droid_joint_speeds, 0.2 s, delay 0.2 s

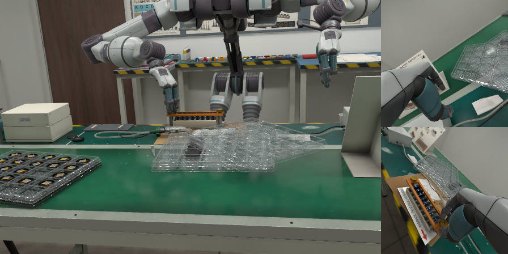R joints 72 60 -67 134 44 -59 34, 532 -117 86, -1 1 -100, 77 64 0, 18, tips 21 39 153, 34 76 154, 9 77 154. L joints 64 95 -48 127 55 -54 57, 580 480 208, 1 0 -100, -98 -17 -1, 30, tips 22 -23 153, 22 -92 155, 9 -54 92. Torso joints 439. Base. Camera 1962 519 441, -90 -35 -27, -34 94 -6

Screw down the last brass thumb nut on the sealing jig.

[0.23, 0.08, -0.19, -0.17, 0.64, 0.43, -0.96, 0.83, 0.003, -0.005, 0.001, 0.001, 0.006, 0.001, 0.000, 0.006, 0.000, -0.01, -0.01, -0.01, -0.01, -0.01, 0.00, 0.00, 0.75, 0.000, 0.000, 0.000, 0.000, 0.000, 0.000, 0.000, 0.000, 0.000, 0.006, 0.000, 0.000, 0.00]
